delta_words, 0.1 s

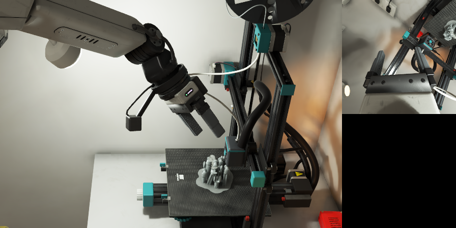R 85 551 706, 61 76 -22, -42 55 72, 68. Camera 977, 2 59 80, 100 -4 0

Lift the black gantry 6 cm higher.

R right 11 down 18 near 5 tipnear 4 ccw 6 tipright 6
